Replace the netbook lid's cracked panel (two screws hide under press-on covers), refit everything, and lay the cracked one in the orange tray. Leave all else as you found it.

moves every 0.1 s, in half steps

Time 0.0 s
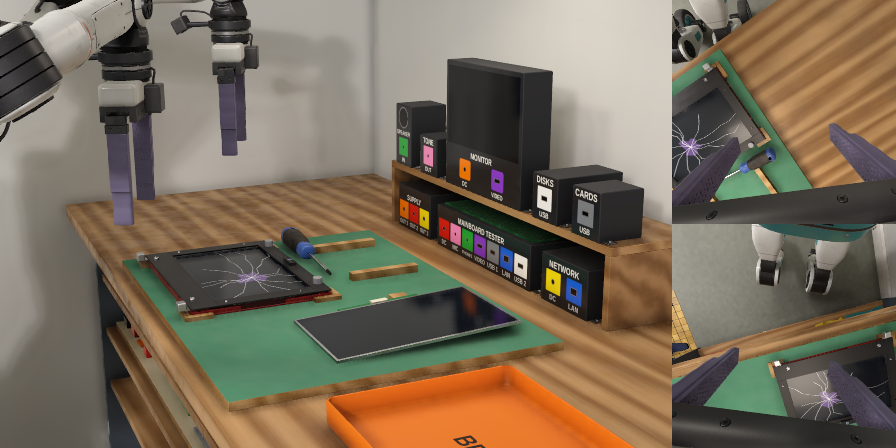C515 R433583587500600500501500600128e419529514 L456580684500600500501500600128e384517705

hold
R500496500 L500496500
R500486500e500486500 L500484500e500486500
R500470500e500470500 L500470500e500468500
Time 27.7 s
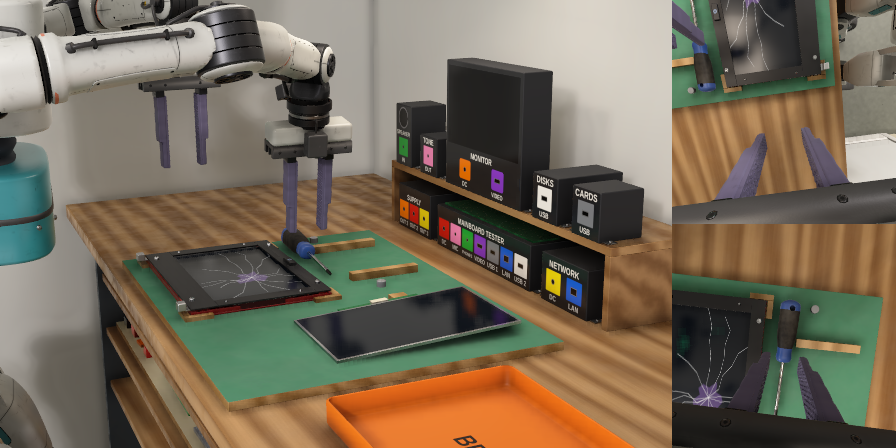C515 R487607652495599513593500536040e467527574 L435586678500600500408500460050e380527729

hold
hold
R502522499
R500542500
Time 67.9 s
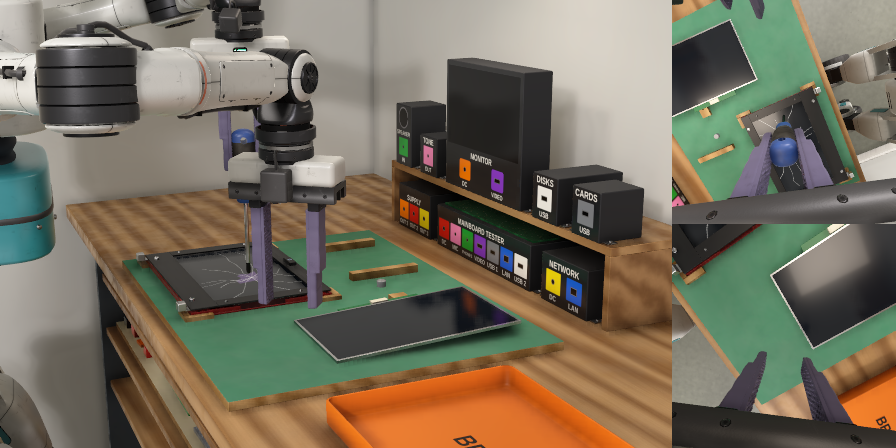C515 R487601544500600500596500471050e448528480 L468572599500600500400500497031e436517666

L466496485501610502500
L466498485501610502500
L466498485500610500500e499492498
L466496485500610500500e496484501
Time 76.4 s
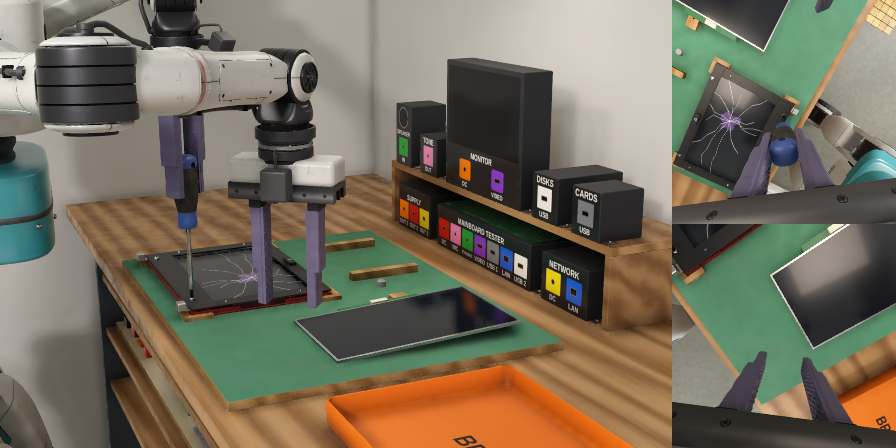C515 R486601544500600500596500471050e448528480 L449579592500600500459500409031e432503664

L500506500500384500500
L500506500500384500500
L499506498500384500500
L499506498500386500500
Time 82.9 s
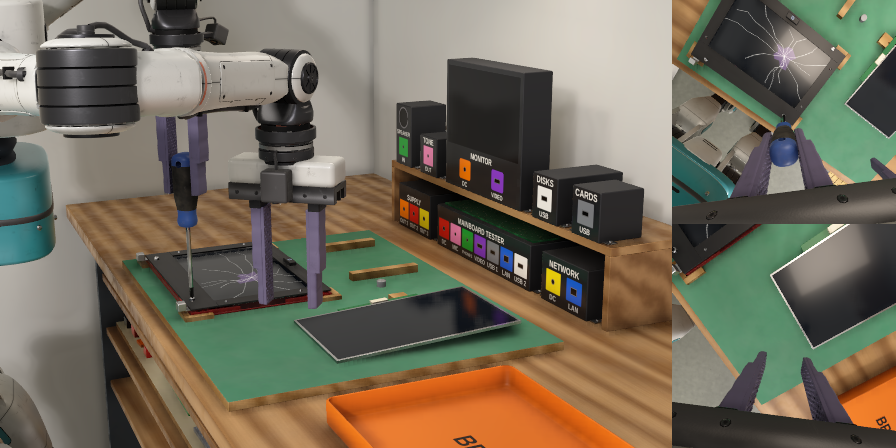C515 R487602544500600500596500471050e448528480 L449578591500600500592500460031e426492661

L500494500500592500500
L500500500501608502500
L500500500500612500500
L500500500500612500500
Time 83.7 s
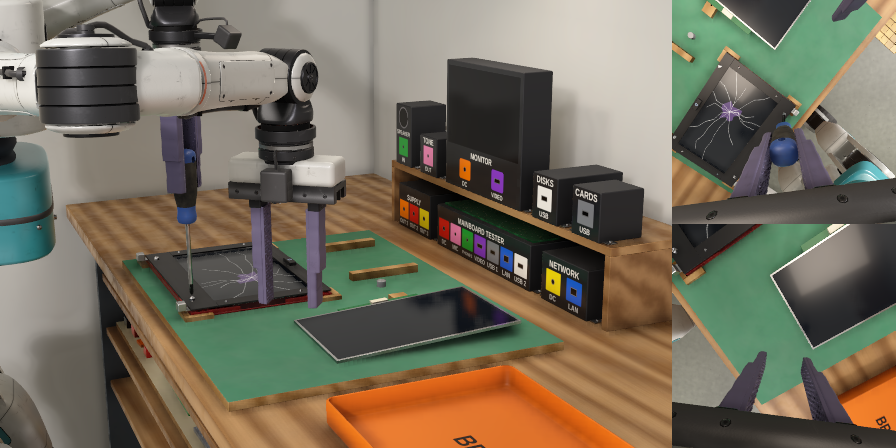C515 R487601544500600500596500471050e447528480 L449577592500600500454500411031e433506665

L500500500500614500500
L500500500500612500500
L501500502500612500500
L503500500500612500500
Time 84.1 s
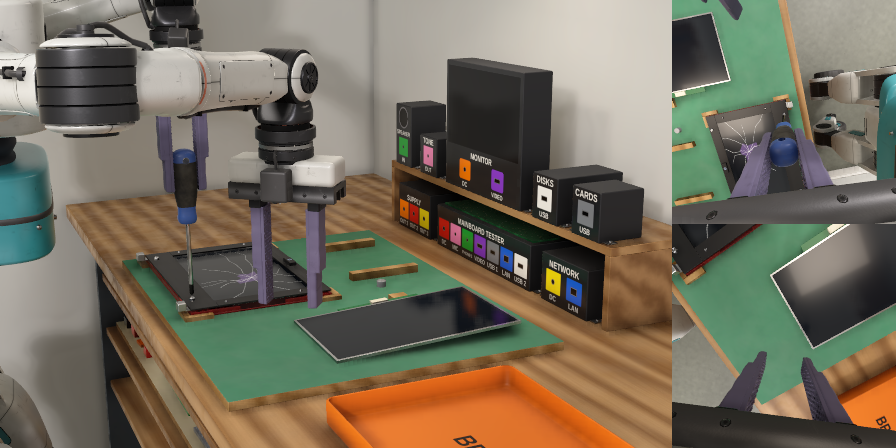C515 R487601544500600500596500471050e447528480 L449577592500600500402500478031e434512666

L502500499501612502500
L502500499501614502500
L500500500500614500500
L500500500500612500500
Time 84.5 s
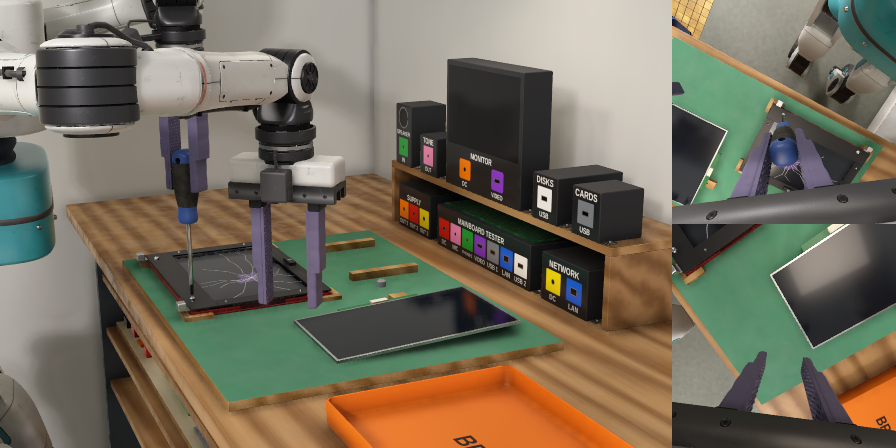C515 R487601544500600500596500471050e447528480 L450577592500600500420500560031e436516665

L502500499500612500500
L500502497500614500500
L499502498500614500500
L499500498500612500500
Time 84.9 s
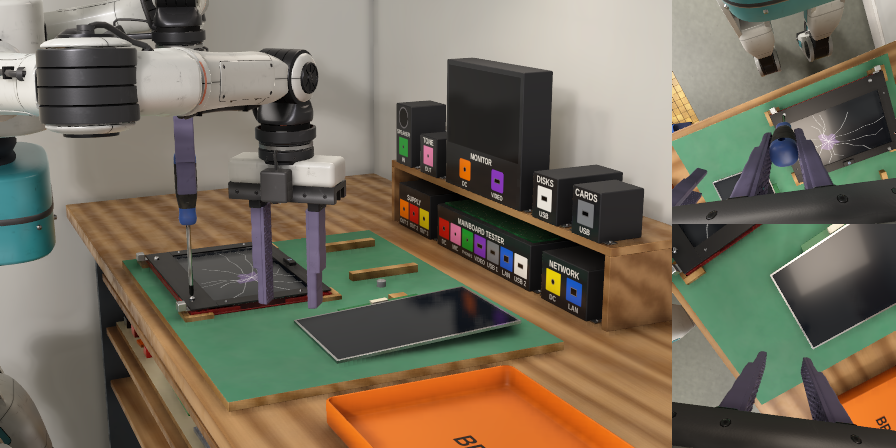C515 R487601544500600500596500471050e448528480 L450577592500600500495500600031e437520665

L500500500500604500500
L500508500500566500500
L500514500502514499500
L500510500502454499500
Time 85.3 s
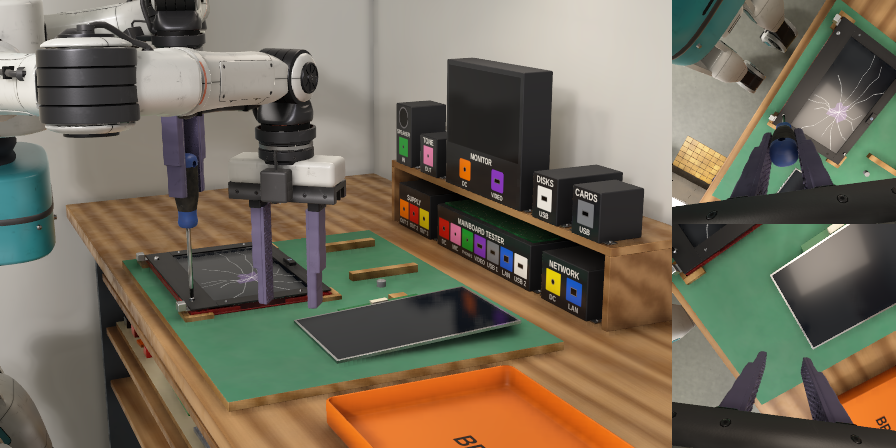C515 R487601544500600500596500471050e448528480 L450579591500600500542500591031e437523665

L501506502500408500500e497484503
L501506502500390500500
L501506502500386500500
L500506503500384500500
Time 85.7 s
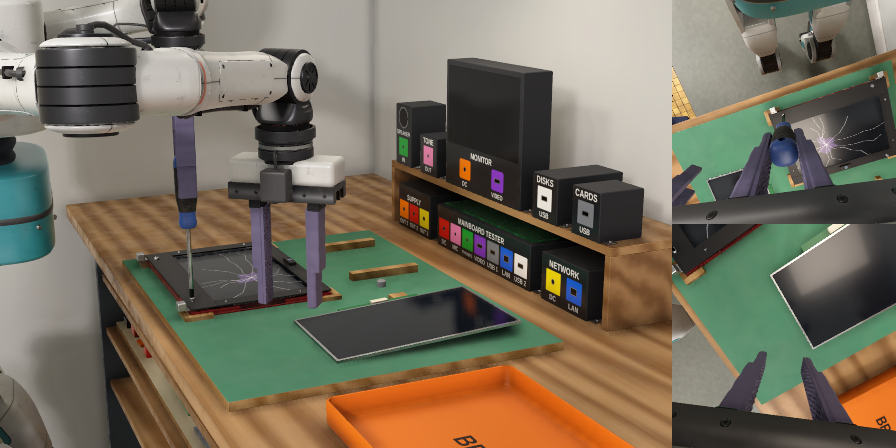C515 R486601544500600500596500471050e448528480 L450579592500600500467500595031e437519665

L500506503500384500500
L498506501500386500500
L498506501500384500500
L498506501500384500500
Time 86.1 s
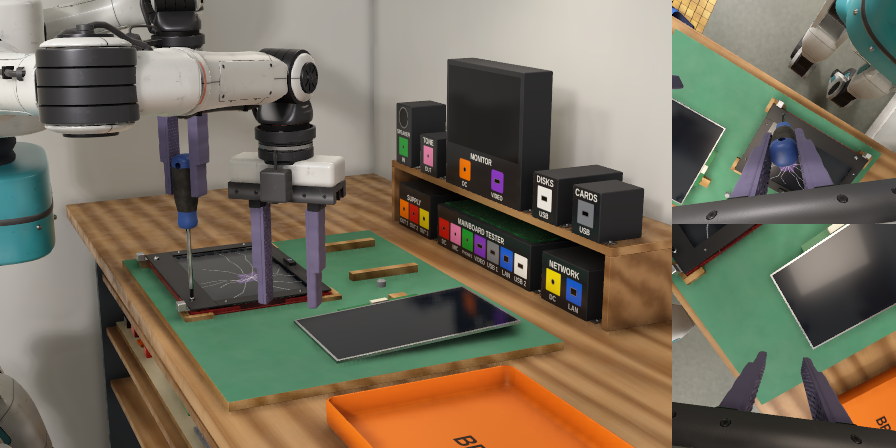C515 R486601544500600500596500471050e448528480 L449579592500600500407500536031e436516666

L498506501500386500500
L500506500500384500500
L500506500500384500500
L500506500500386500500
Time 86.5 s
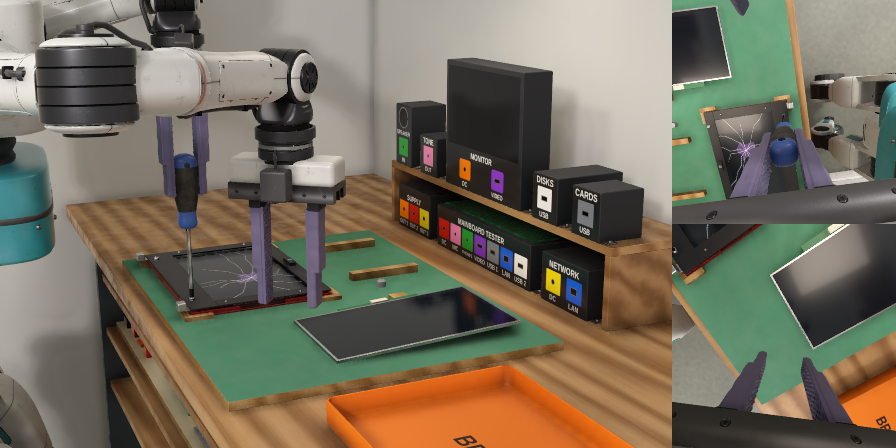C515 R486601544500600500596500471050e448528480 L449579592500600500412500452031e435512666

L498506501500384500500
L500506500500384500500
L500506500500384500500
L499506498500384500500
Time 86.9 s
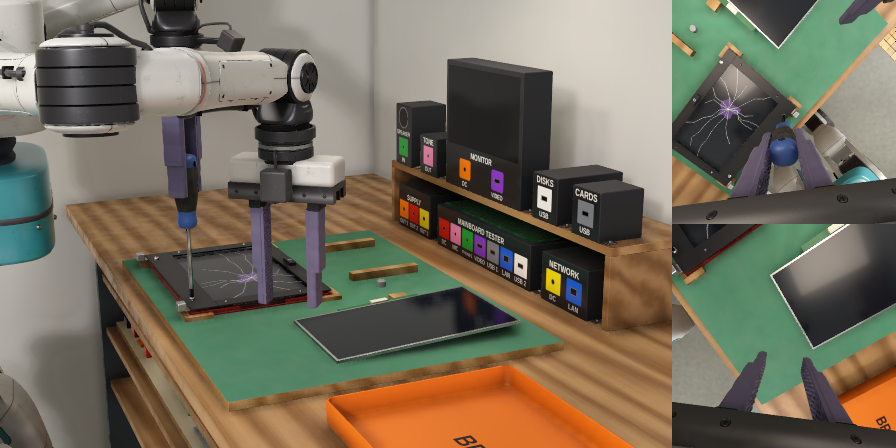C515 R486601544500600500596500471050e448528480 L449579592500600500481500402031e433507665

L499506498500386500500
L500506500501386502500e488466489
L500506500501384502500
L500506500500384500500
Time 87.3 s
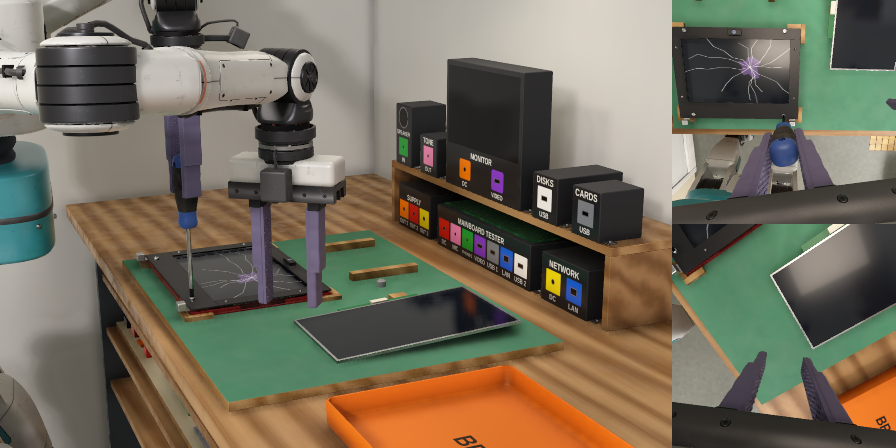C515 R487601544500600500596500471050e448528480 L449579591500600500562500422031e430499663

L499506498500392500500
L500506500501434502500
L500506500501476502500
hold
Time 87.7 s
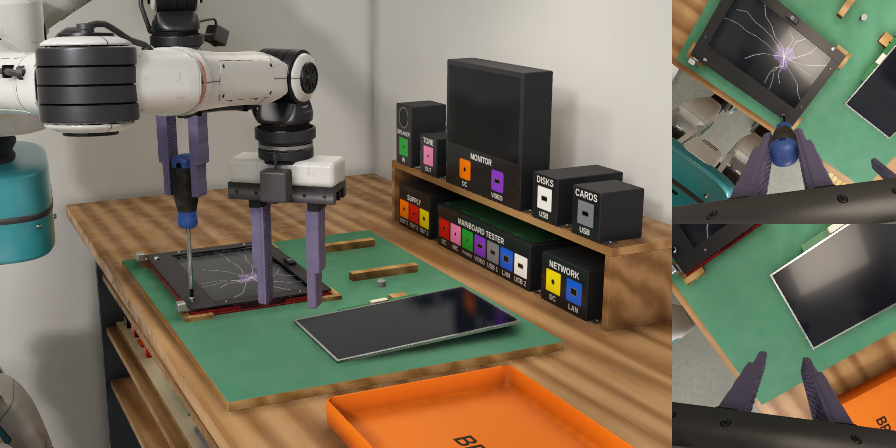C515 R486601544500600500596500471050e448528480 L449579591500600500593500462031e428495662

hold
L498496501
L498488501500508500500
L498488501500548500500
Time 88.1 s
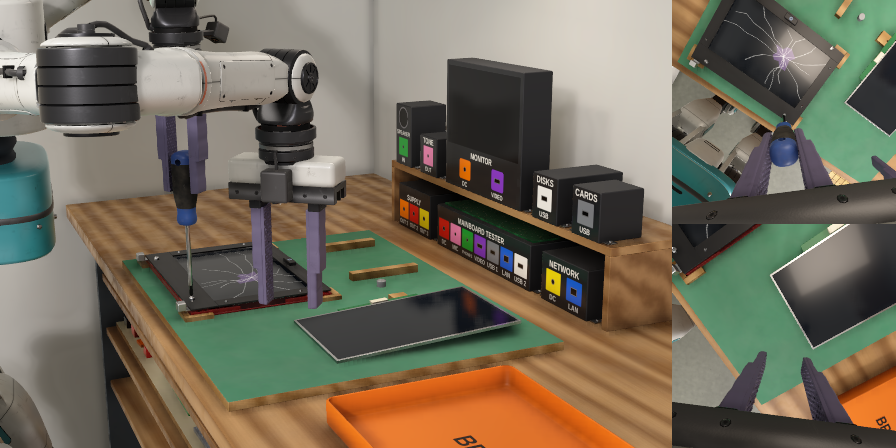C515 R487601544500600500596500471050e448528480 L449577591500600500589500455031e428495662

L500494500500590500500
L500500500501608502500
L500500500500612500500
L500500500500612500500
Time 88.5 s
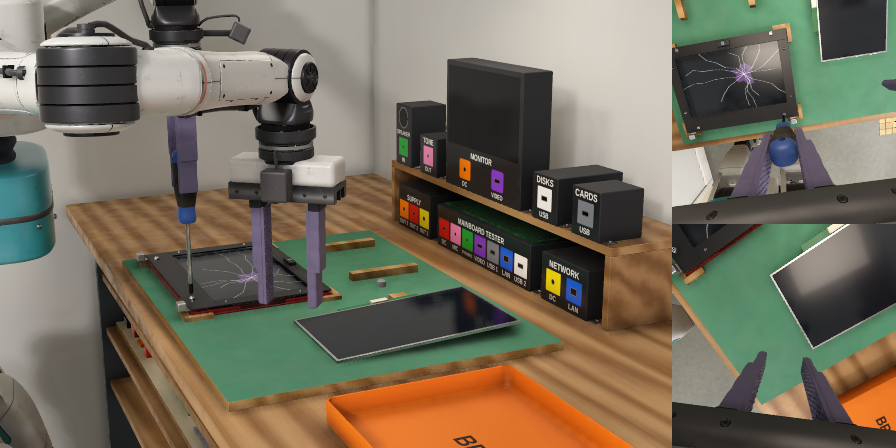C515 R487601544500600500596500471050e448528480 L449577591500600500528500404031e431501664

L500500503500612500500
L501500502500612500500
L501500502500612500500
L500500500500614500500
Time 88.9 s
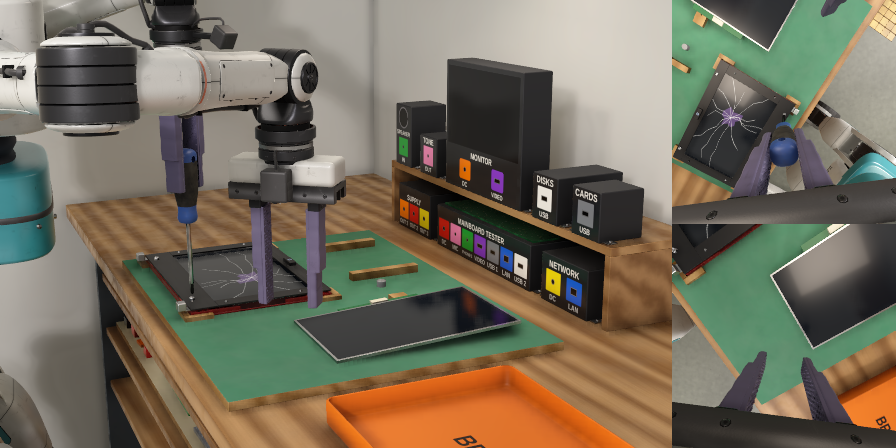C515 R487601544500600500596500471050e448528480 L449577592500600500445500417031e433507665

L500500500500614500500
L501500502500612500500
L501500502500612500500
L500500500501612502500
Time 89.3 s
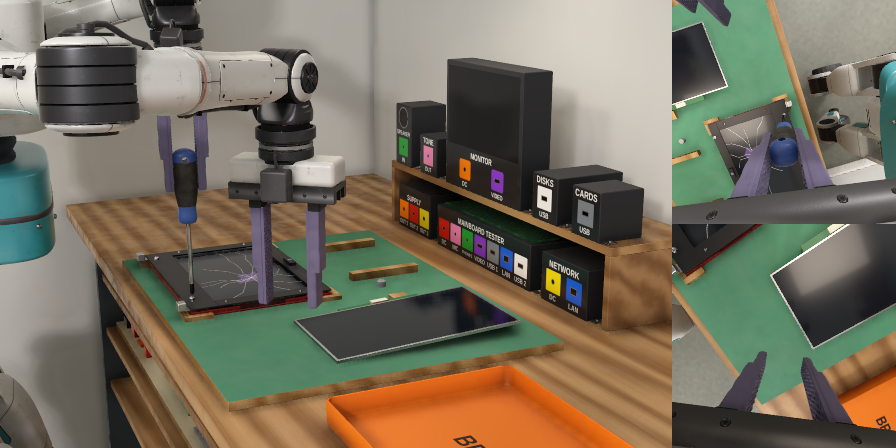C515 R487601544500600500596500471050e448528480 L449577592500600500401500488031e435513666

L502500499500614500500
L502502499500614500500
L501500502500612500500
L500500500501612502500
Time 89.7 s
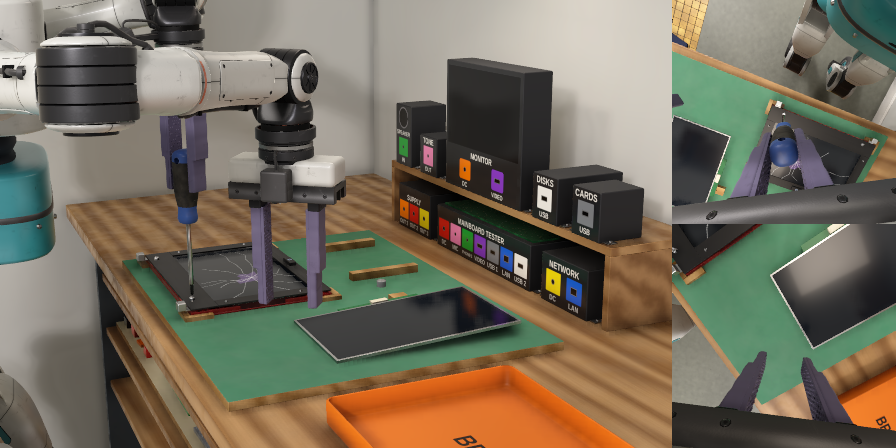C515 R487601544500600500596500471050e448528480 L450577592500600500427500568031e436517666

L502500499500612500500
L500500497500614500500
L499500498500614500500
L499500498500612500500
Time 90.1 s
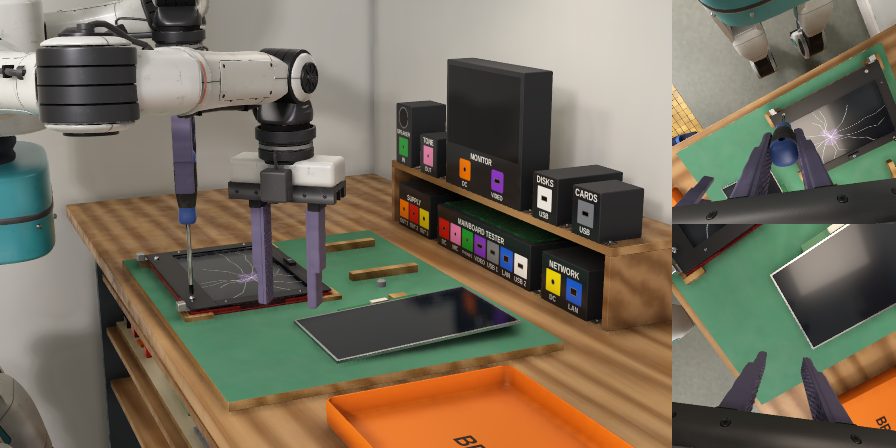C515 R487601544500600500596500471050e448528480 L450577592500600500505500600031e437521665

L499502498500604500500
L500508500502566499500
L500514500502514499500
L500510500500454500500
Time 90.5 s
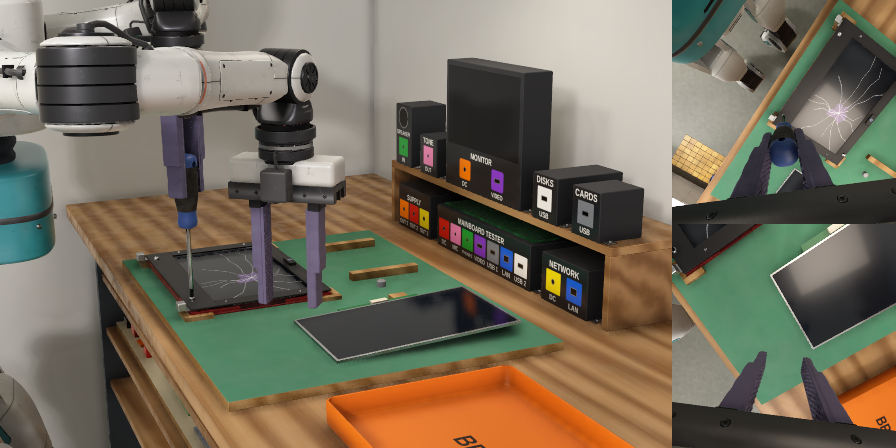C515 R487601544500600500596500471050e448528480 L449579591500600500537499593031e437523664

L501506502500410500500
L501506502498390501500
L501506502500384500500
L500506503500384500500
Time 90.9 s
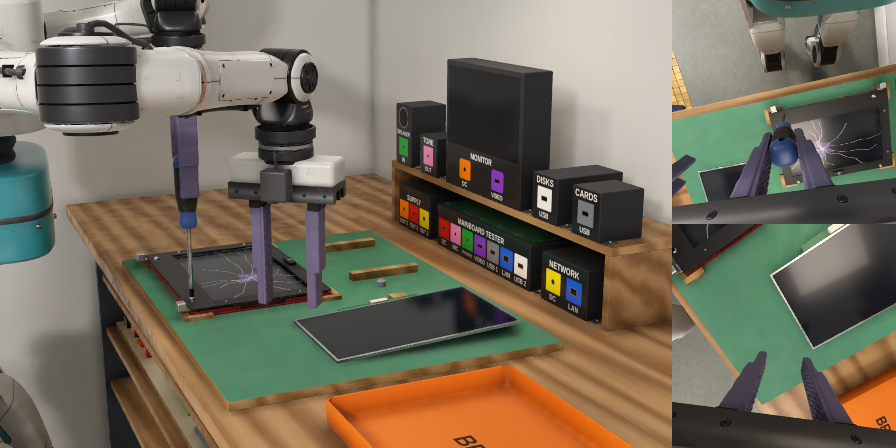C515 R486601544500600500596500471050e448528480 L450579592500600500457499590031e437521665

L498506501499386498500
L498506501500386500500
L500506500500384500500
L500506500500384500500
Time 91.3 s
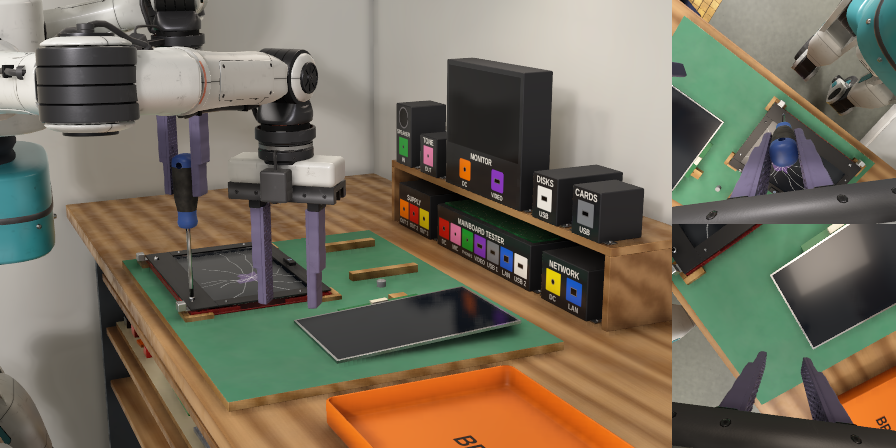C515 R486601544500600500596500471050e448528480 L449579592500600500403500525031e436518665

L498506501500384500500e494478502
L498506501500384500500
L498506501500386500500
L500506500500386500500
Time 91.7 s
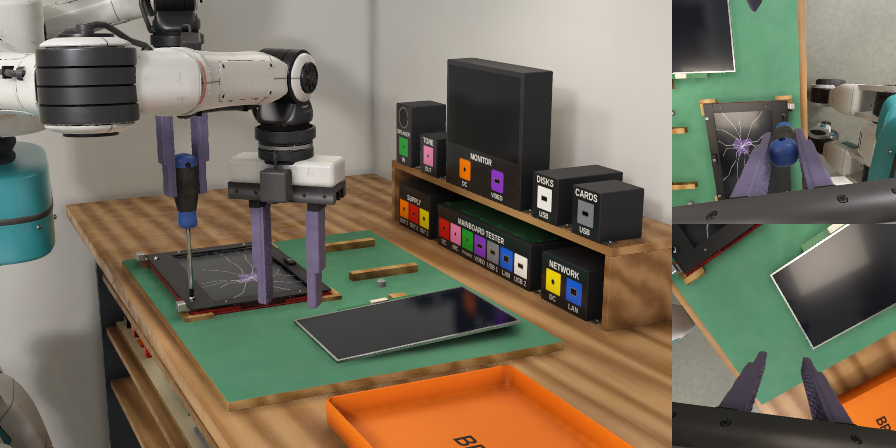C515 R486601544500600500596500471050e448528480 L449579592500600500418500443031e435513666

L500506500500384500500
L500506500502384499500
L500506500502386499500
L500506500500386500500
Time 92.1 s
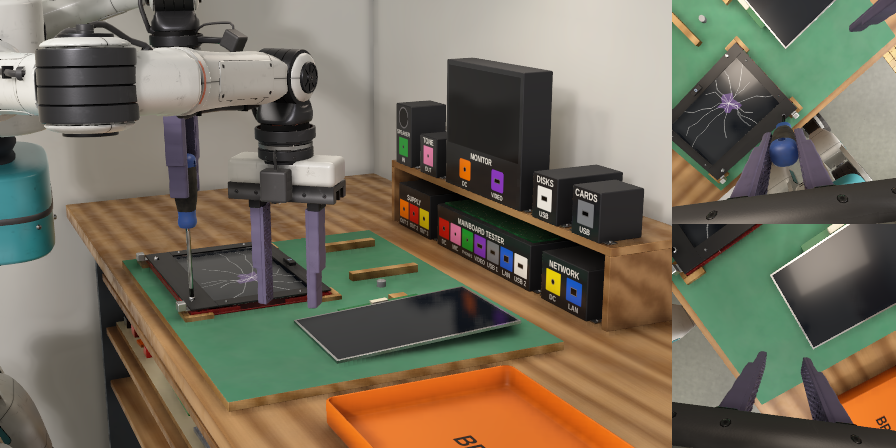C515 R486601544500600500596500471050e448528480 L449579591500600500491500400031e434508665

L500506500500384500500
L500506500500384500500
L500506500501384502500
L500506500501384502500
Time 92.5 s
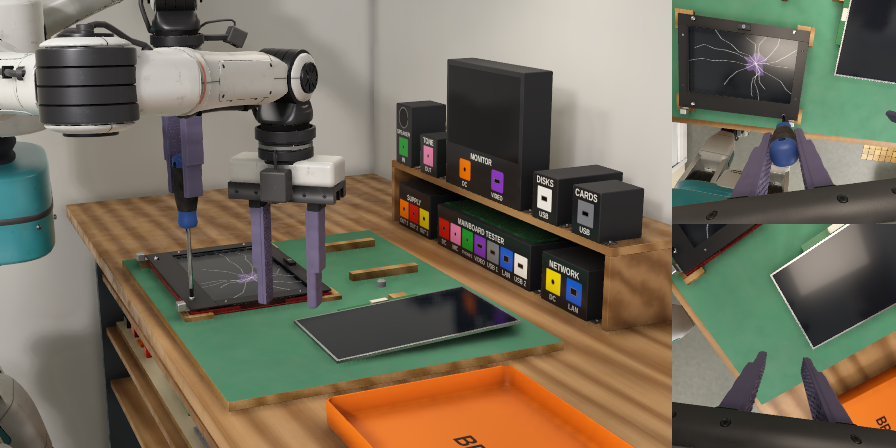C515 R486601544500600500596500471050e448528480 L449579591500600500571500429031e432503664

L500506500500394500500
L499506498500434500500
L500506500501476502500
hold
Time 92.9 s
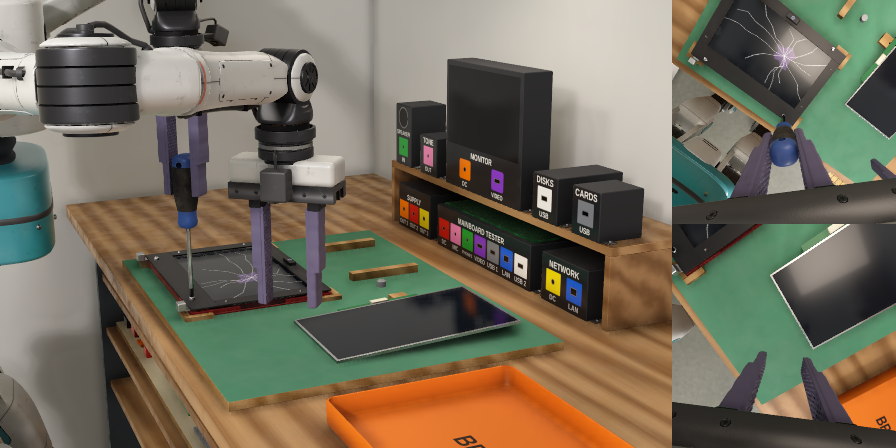C515 R486601544500600500596500471050e448528480 L449579591500600500593500462031e430499663

hold
L498496501
L498488501500506500500
L498488501500546500500
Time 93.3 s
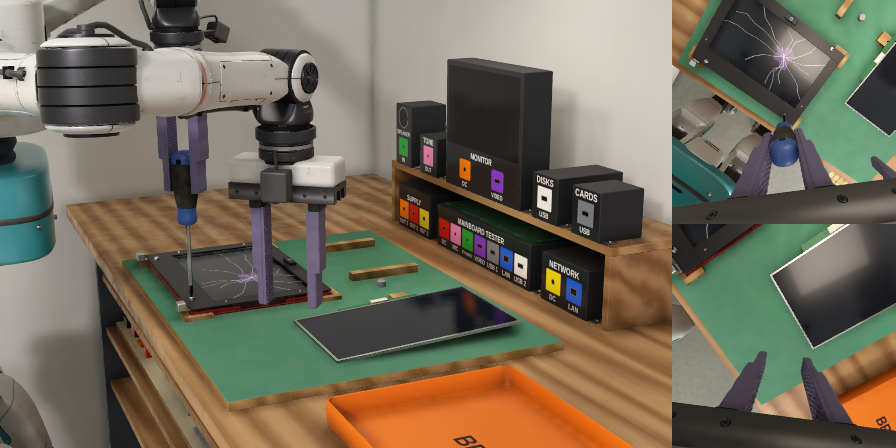C515 R487601544500600500596500471050e448528480 L449577591500600500590500456031e430499663

L500494500500590500500
L500500500500610500500
L500500500500612500500
L498500501500612500500
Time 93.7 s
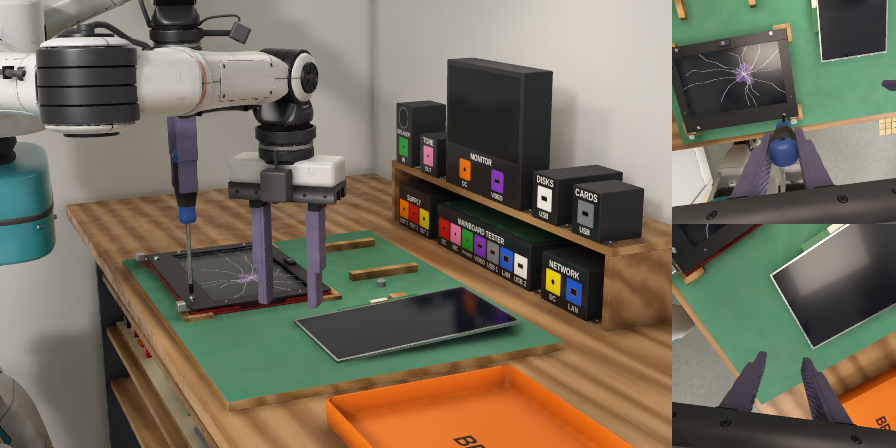C515 R487601544500600500596500471050e448528480 L449577592500600500528500404031e432504664

L500500503500612500500
L501500502500614500500
L501500502500614500500
L500500500500612500500
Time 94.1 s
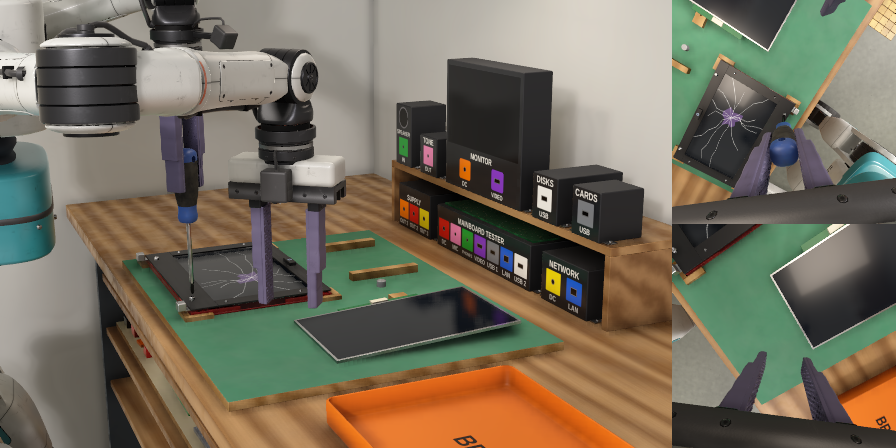C515 R487601544500600500596500471050e448528480 L449577592500600500445500417031e434510665

L500500500500612500500
L501500502500612500500
L503500500500612500500
L502500499500614500500
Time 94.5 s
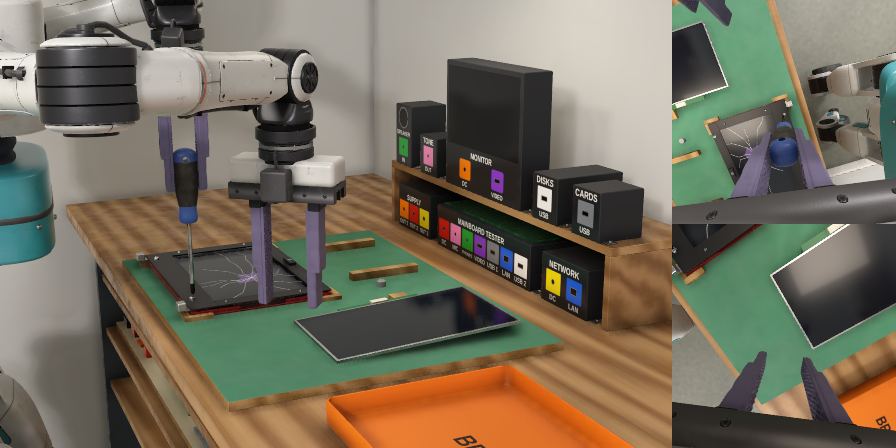C515 R487601544500600500596500471050e448528480 L450577592500600500401500488031e435515666

L500500500500614500500
L500500500500612500500
L502500499500612500500
L502500499501614502500
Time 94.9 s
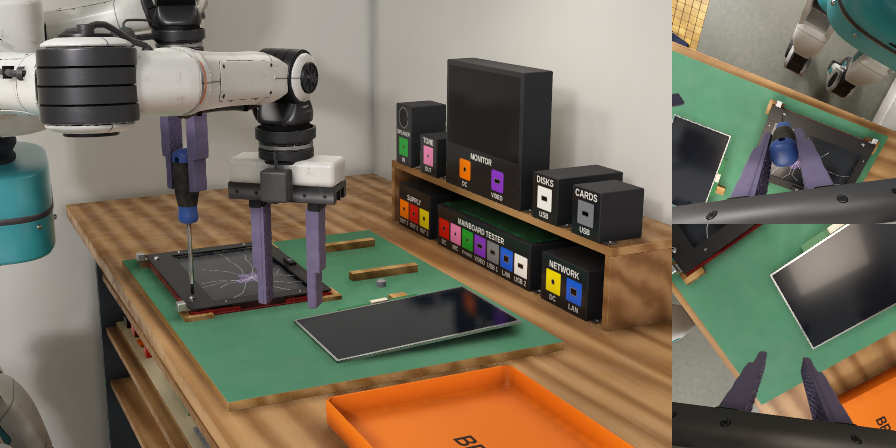C515 R487601544500600500596500471050e448528480 L450577592500600500427500568031e436519666

L502500499501614502500
L500500500500612500500
L499500498499612498500
L499500498500614500500
